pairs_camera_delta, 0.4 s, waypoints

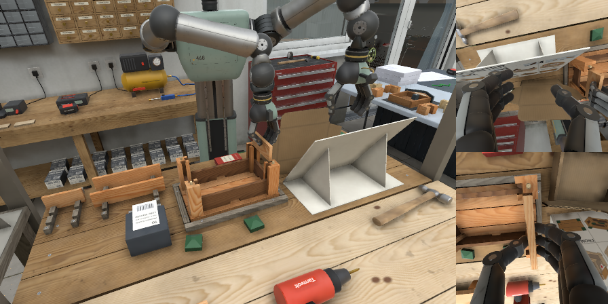R 124 -40 901, 9 84 53, 93 -26 25, 6, tips 0 -12 144, 23 11 146, 0 11 146, -23 11 146. L 366 -134 799, 4 86 51, -99 9 -7, 64, tips 0 42 145, 23 -40 147, 0 -40 147, -23 -40 147. Base. Camera 1498, -4 -86 -51

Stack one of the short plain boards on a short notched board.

R: position x=+1 y=+9 z=+5 grip=-6 thumb thumb_x=+0 thumb_y=+23 thumb_z=-12 index index_x=+0 index_y=-14 index_z=-6 middle middle_x=+0 middle_y=-13 middle_z=-6 ring ring_x=+0 ring_y=-15 ring_z=-7 | L: thumb thumb_x=+0 thumb_y=+0 thumb_z=+0 index index_x=+0 index_y=+0 index_z=+0 middle middle_x=+0 middle_y=+0 middle_z=+0 ring ring_x=+0 ring_y=+0 ring_z=+0 | base forward=+0 left=+0 turn_left=+0.0
